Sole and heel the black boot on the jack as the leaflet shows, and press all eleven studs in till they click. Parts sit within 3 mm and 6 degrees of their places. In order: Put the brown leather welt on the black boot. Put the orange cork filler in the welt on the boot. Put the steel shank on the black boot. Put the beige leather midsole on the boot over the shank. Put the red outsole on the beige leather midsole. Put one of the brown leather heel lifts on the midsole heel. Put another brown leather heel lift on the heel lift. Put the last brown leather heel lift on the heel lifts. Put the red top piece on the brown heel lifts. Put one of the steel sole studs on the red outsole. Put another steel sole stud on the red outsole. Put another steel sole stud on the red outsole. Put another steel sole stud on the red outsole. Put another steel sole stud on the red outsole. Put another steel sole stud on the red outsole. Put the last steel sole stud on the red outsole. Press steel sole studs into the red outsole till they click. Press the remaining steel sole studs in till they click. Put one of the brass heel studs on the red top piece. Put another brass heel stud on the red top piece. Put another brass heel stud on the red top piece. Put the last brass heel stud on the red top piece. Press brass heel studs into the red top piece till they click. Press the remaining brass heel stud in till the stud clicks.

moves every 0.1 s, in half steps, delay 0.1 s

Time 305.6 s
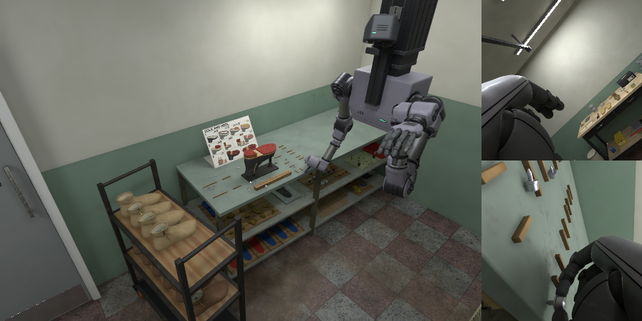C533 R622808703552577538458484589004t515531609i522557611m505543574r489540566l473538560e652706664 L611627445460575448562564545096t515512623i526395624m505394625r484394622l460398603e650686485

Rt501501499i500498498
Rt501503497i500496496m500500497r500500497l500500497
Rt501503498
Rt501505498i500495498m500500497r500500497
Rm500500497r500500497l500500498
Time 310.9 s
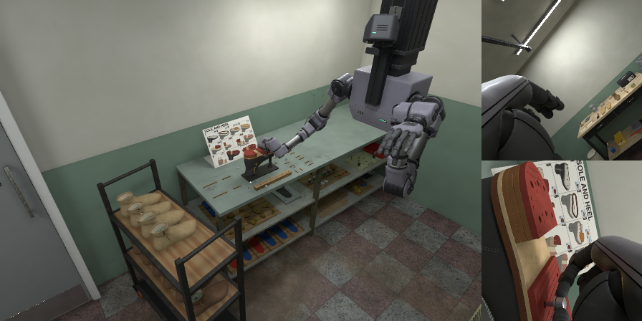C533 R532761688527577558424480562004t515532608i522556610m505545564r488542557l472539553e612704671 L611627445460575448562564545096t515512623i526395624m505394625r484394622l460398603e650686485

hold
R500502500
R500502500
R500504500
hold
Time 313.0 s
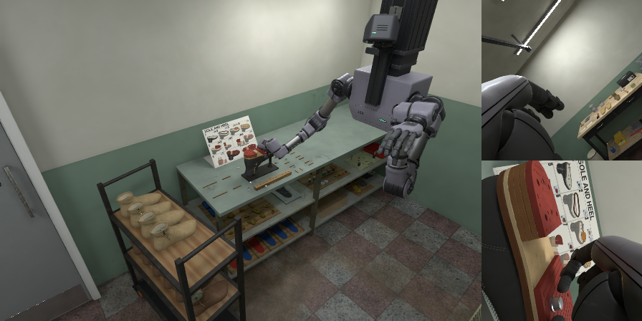C533 R532762688527577558424480562017t515523609i523566610m505543570r489540561l473538556e612704670 L611627445460575448562564545096t515512623i526395624m505394625r484394622l460398603e650686485

Rt500502500m500500503
Rr500500502
Rm500500501l500500501
R500496500r500500501
R499490498
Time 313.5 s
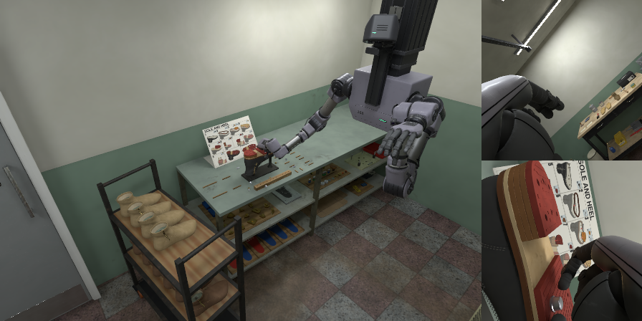C533 R532762688527577558424480562015t515525608i523567610m505543574r489540565l473538559e612704670 L611627445460575448562564545096t515512623i526395624m505394625r484394622l460398603e650686485

R502476499
R506462501
R510458507
R513462510
R512472509
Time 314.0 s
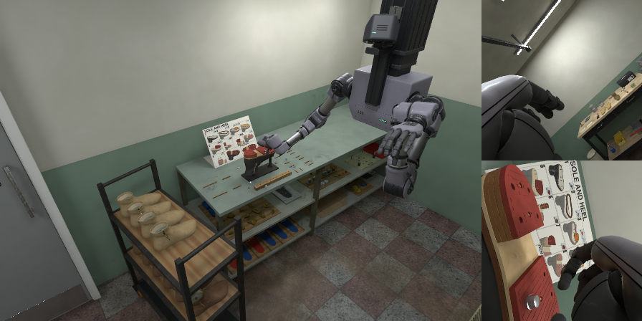C533 R534755688527577558424480562015t515526608i523567610m505543574r489540566l473538560e613701675 L611627445460575448562564545096t515512623i526395624m505394625r484394622l460398603e650686485

hold
hold
hold
R506498501506494491500
R512496503511488482500
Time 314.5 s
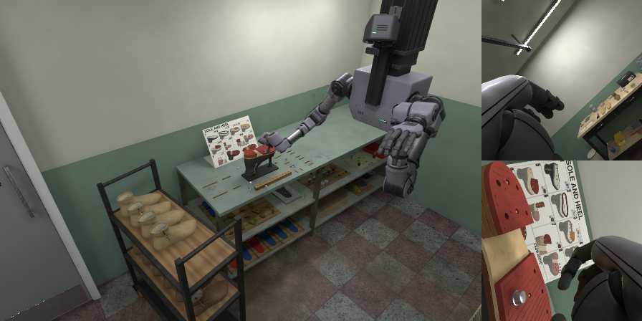C533 R535752689527577558424480562015t515526608i523567610m505543574r489540566l473538560e613699679 L611627445460575448562564545096t515512623i526395624m505394625r484394622l460398603e650686485

R520496503517480469500
R522494503524474462500
R526494505528470454500
R529494505531468449500
R532494506533466447500
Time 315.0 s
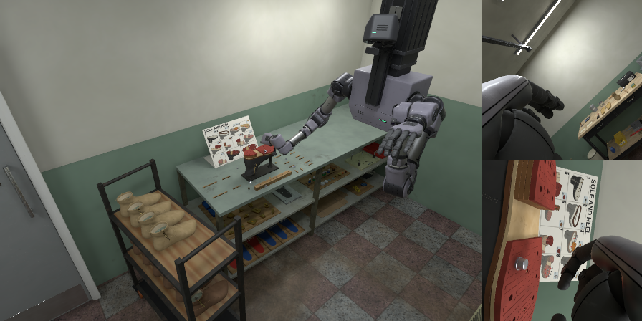C533 R542749691534550580408500539015t515526608i523567610m505543574r489540566l473538560e618701676 L611627445460575448562564545096t515512623i526395624m505394625r484394622l460398603e650686485

R532494506533464447500
R533496507531466449500
R533496507530466447500
R536496508532466446500
R537496509534466446500
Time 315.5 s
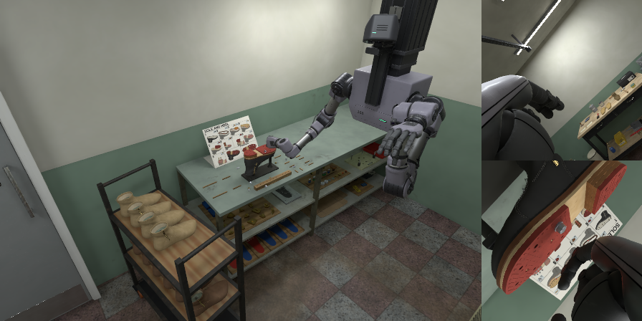C533 R549747693522514596407533517015t515526608i523567610m505543574r489540566l473538560e625702676 L611627445460575448562564545096t515512623i526395624m505394625r484394622l460398603e650686485

R537500509534466446500
R537506509534468446500
R538512511536470448500
R540518513537470447500
R537522512537470447500
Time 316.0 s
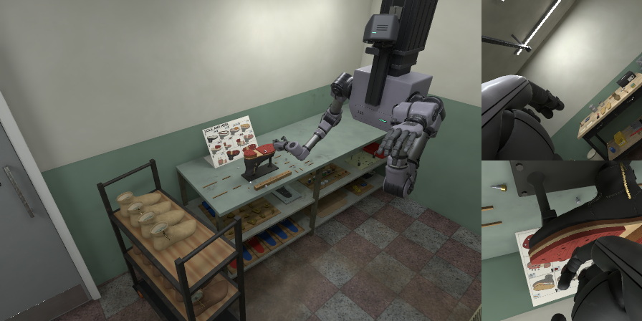C533 R557747695492479597429570509015t515526608i523567610m505543574r489540566l473538560e637701678 L611627445460575448562564545096t515512623i526395624m505394625r484394622l460398603e650686485

R535524513538470448500
R535526513538472448500
R537526512540472447500
R534524512540472447500
R532522513538472448500
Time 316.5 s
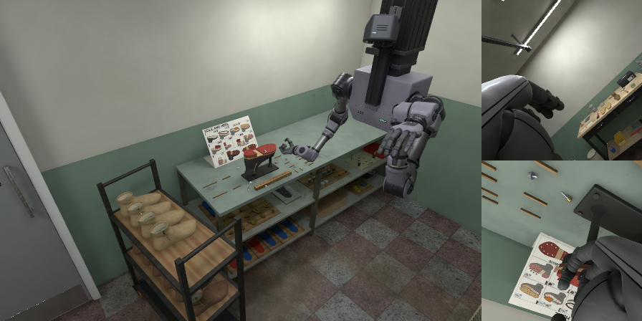C533 R566753698450460577467591526015t515526608i523567610m505543574r489540566l473538560e649698678 L611627445460575448562564545096t515512623i526395624m505394625r484394622l460398603e650686485

R534520515538472448500
R534520515537472449500
R534522515538472448500
R534524515538472448500
R535530516541470449500
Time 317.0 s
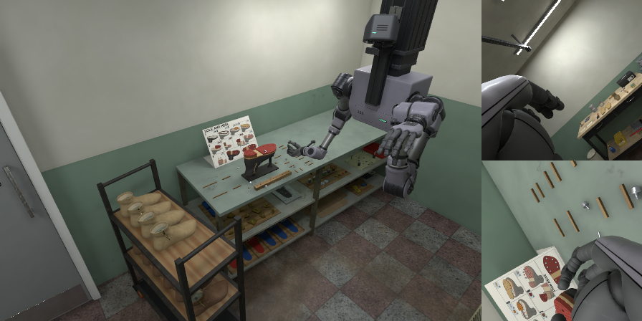C533 R572758700420468550496586550015t515526608i523567610m505543574r489540566l473538560e655694681 L611627445460575448562564545096t515512623i526395624m505394625r484394622l460398603e650686485

R535536516540468450500
R532540516540468450500
R531542514538468451500
R528546514539468453500
R528548514539466453500
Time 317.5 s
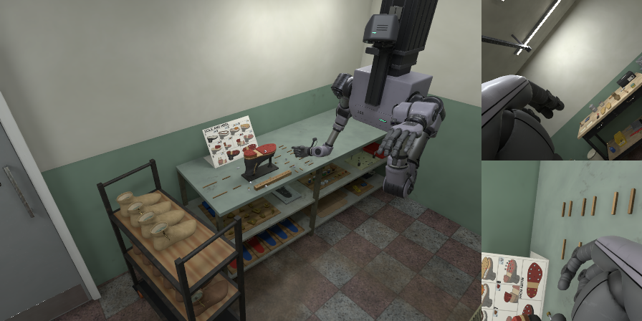C533 R580769703402496517511561579015t515526608i523567610m505543574r489540566l473538560e659690683 L611627445460575448562564545096t515512623i526395624m505394625r484394622l460398603e650686485

R525548513539464453500
R525546513541464451500
R522546513541466451500
R520546510539466453500
R520546510538466451500
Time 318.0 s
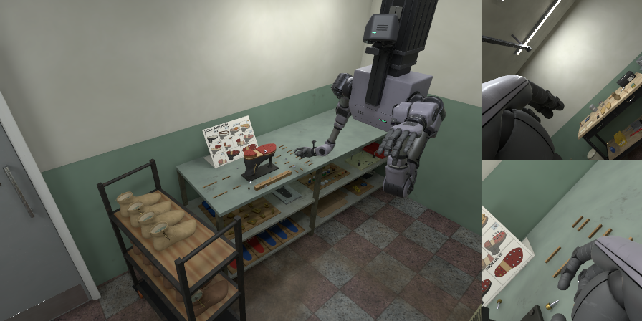C533 R587785705409541491500521598015t515526608i523567610m505543574r489540566l473538560e658689685 L611627445460575448562564545096t515512623i526395624m505394625r484394622l460398603e650686485

R522546509539466453500
R522548509539466453500
R520548507538468454500
R518540507531474461500
R514534505524478469500
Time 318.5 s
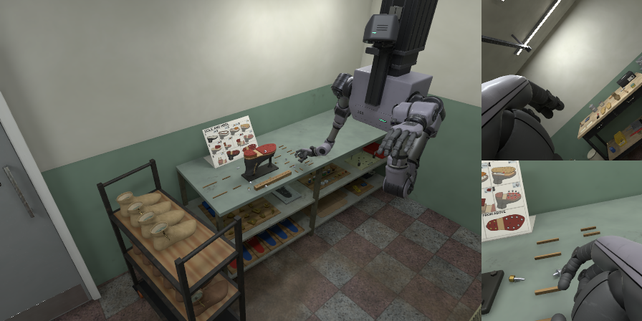C533 R593797707434574488476495597015t515526608i523567610m505543574r489540566l473538560e656690685 L611627445460575448562564545096t515512623i526395624m505394625r484394622l460398603e650686485

R510524503519484478500
R506516501512490486500
R506508501
hold
R500500500500500500500
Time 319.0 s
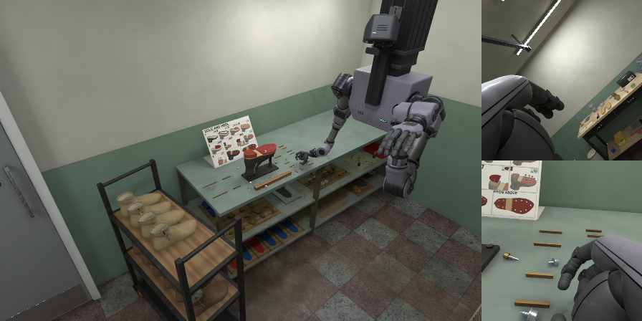C533 R595802708446584491465488593015t515526608i523567610m505543574r489540566l473538560e654691684 L611627445460575448562564545096t515512623i526395624m505394625r484394622l460398603e650686485

hold
R497502500
R483506501495498496500
R468512501492496493500
R457520503488494491500
R457526500488494491500
R467528500491496492500
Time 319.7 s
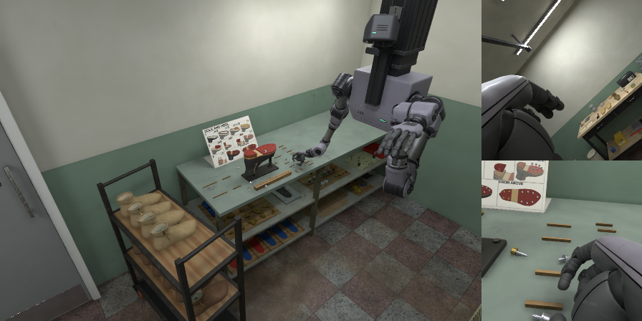C533 R588806707450585483462496592015t515526608i523567610m505543574r489540566l473538560e647693685 L612627445460575448562564545096t515512623i526395624m505394625r484394622l460398603e650686485

R480526500494498495500
R493520500
R494514499
R498512497
Rt497496504
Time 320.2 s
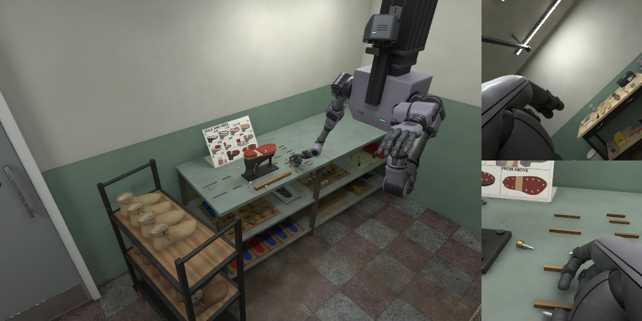C533 R586809708453586480461500592012t518529605i523567610m505543574r489540566l473538560e642695683 L611628445460575448562564545096t515512623i526395624m505394625r484394622l460398603e650686485

Rt496495505
Rt496494506
R498510494t495493506
R498512494t495493507
R500500497500500500500t494492507
hold
Rt494492506
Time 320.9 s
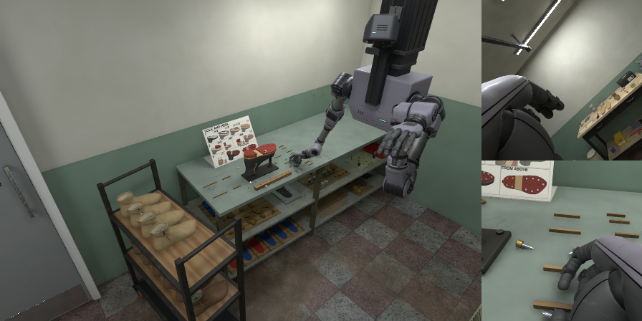C533 R586808708453586479461501592014t516526608i523567610m505543574r489540566l473538560e643694685 L611628445460575448562564545096t515512623i526395624m505394625r484394622l460398603e650686485

hold
Rt495493505
Rt495493505
R501510492503500500500t497495504i500499500
R504508492t499501501i500495500
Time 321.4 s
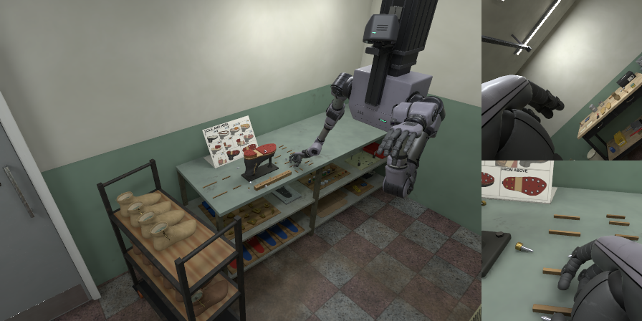C533 R585808709453586479461500592015t516526608i523567610m505543574r489540566l473538560e643694685 L611628445460575448562564545096t515512623i526395624m505394625r484394622l460398603e650686485

R504504492t499503500
R504502495t499503500i499495500
Ri499495500
R502500499t500501501i500495500
Rt500502501i500495500
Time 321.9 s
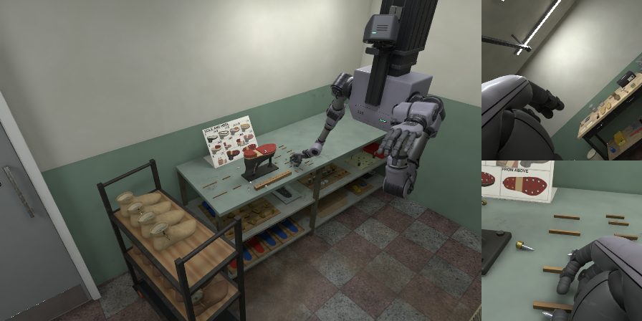C533 R586808708453586480461500592007t516530608i522561610m505543574r489540566l473538560e643694684 L611627445460575448562564545096t515512623i526395624m505394625r484394622l460398603e650686485

Rt500503501i500495500
Rt499504500i499495499
Rt499504500i499495499
Rt500504500i500495500
hold
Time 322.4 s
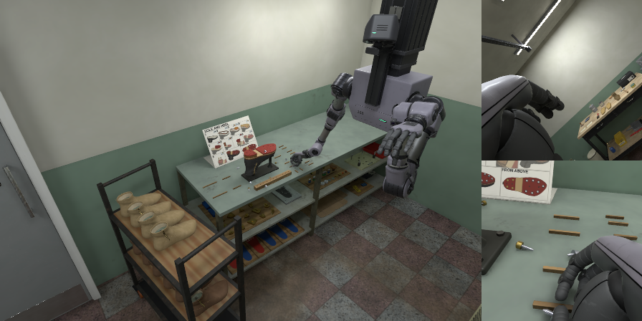C533 R586808708453586480461499592000t516535608i521552609m505543574r489540566l473538560e644694684 L611627445460575448562564545096t515512623i526395624m505394625r484394622l460398603e650686485

Rt500504500
Rt500504500
Rt500504500
R500502500t500504500
Rt500504500
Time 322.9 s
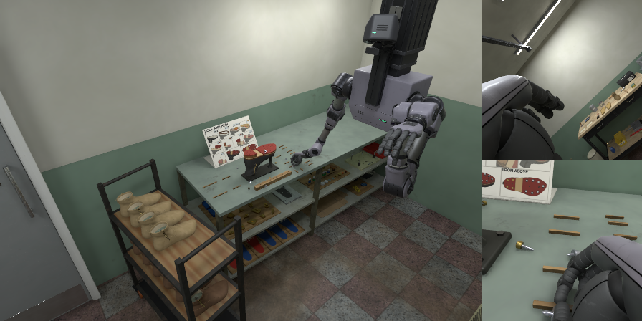C533 R586808708453586480461499592000t516539608i521550610m505543574r489540566l473538560e644694684 L611627445460575448562564545096t515512623i526395624m505394625r484394622l460398603e650686485

R499502498t500501499i500497498
Rt500503498i500495497m500500497r500500497l500500498
Rt500503498
Rm500500497r500500497l500500497
Rm500500497r500500497
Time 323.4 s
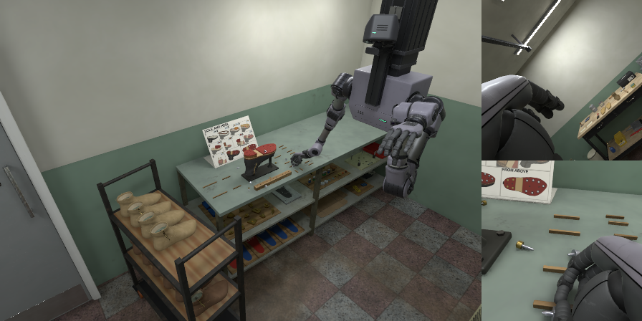C533 R586808708453586480461499592000t516540608i521550610m505543572r489540564l473538558e644694684 L611627445460575448562564545096t515512623i526395624m505394625r484394622l460398603e650686485

Rm500500497r500500497l500500498
Rm500500497l500500498
Rt500500499i500500498m500500499l500500499
Rt500492502i501509500m500500503r500500503l500500502
Rt500486502i502516500m500500506r500500505l500500504
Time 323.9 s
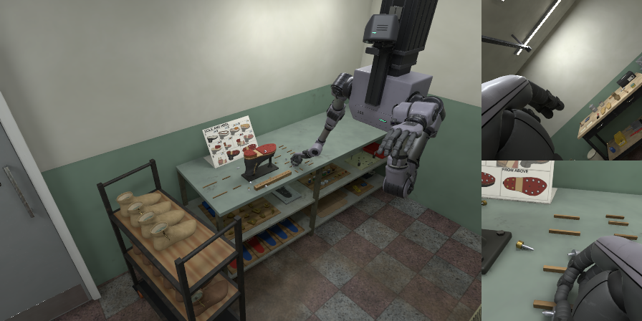C533 R586808708453586480461499592000t516540607i521550609m505543568r489540560l473538555e644694684 L611627445460575448562564545096t515512623i526395624m505394625r484394622l460398603e650686485

Rt500486501i502516501r500500505l500500504
Rt500487501
Rt500492500m500500501
Rt500496500
Rt499500500
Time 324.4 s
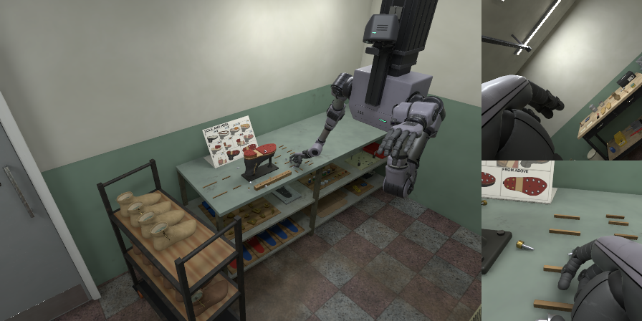C533 R586808708453586480461499592018t516523609i523568610m505543574r489540566l473538559e643695684 L611627445460575448562564545096t515512623i526395624m505394625r484394622l460398603e650686485

Rt500502500
Rt500503500
R501494502
R504488502
R516478508
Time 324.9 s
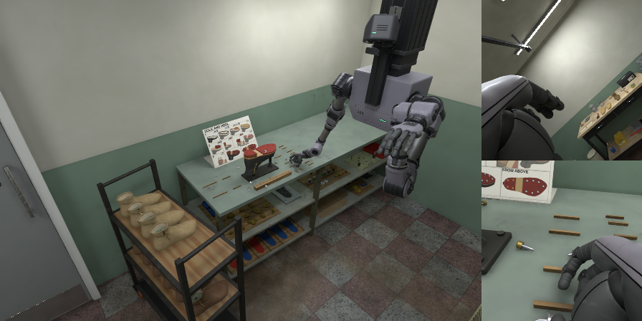C533 R586807708453586480461499592016t516525609i523568610m505543574r489540566l473538560e644694685 L611627445460575448562564545096t515512623i526395624m505394625r484394622l460398603e650686485

R531472511
R537476515
R531486511
R516496505
hold
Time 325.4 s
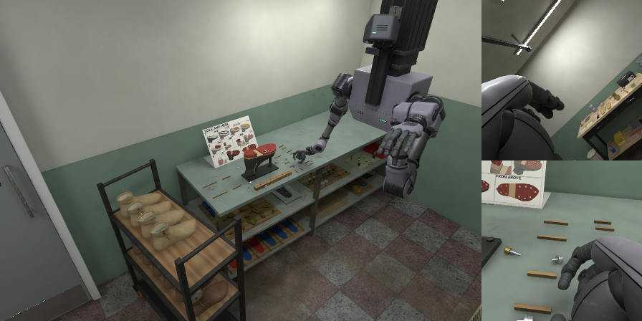C533 R593803711453586481461499592015t516525609i523568610m505543574r489540566l473538560e650688689 L611627445460575448562564545096t515512623i526395624m505394625r484394622l460398603e650686485

hold
hold
R489504488505500504500
R480508477510502507500
R472516466512502509500
